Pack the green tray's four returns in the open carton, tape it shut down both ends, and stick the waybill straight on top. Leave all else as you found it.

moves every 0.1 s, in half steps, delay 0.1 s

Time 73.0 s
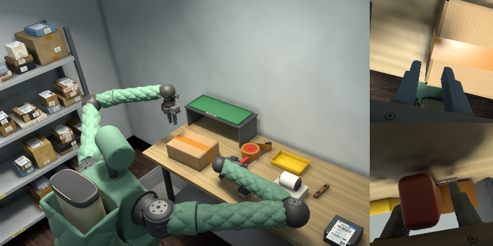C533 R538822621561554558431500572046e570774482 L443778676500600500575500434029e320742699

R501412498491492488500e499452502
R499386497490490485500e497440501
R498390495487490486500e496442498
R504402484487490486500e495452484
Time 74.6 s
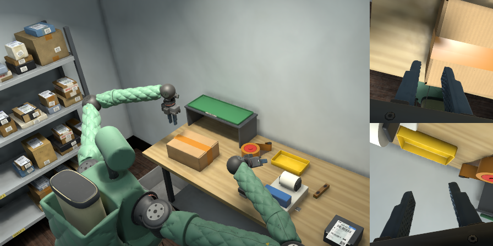C533 R558786577564549560424552539046e552766422 L443778676500600500575500434029e321742699

R539494403486488483500
R539494403485488482500
R541494404485488482500e419544410
R542494402486488483500e416548420
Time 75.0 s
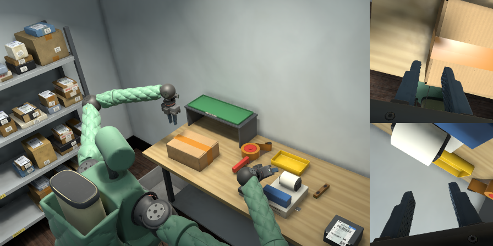C533 R567785556564548560428564526046e535775398 L443777676500600500575500434029e321742699

R540496401486488483500
R540494401486488483500
R538494405486488483500e416524440
R541494404485488482500e420524447
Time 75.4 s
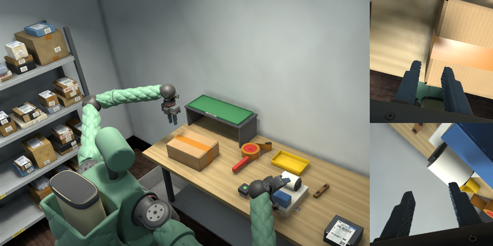C533 R576785535564546561434574513046e515784381 L443777676500600500575500434029e321743699

R541496404485488482500e424518456
R539498403486488483500e425510459
R541498400486488483497e425504461
R540502401486488483500e431500467
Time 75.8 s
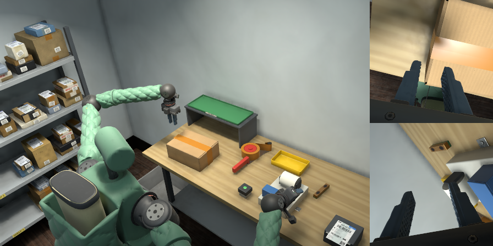C533 R585785515564545562444583499046e497789370 L443778676500600500575500434029e321742699

R540502401486488483500e436498472
R540506401486488483500e444496478
R539508403485490485500e450494479
R541508404485490485500e457500483
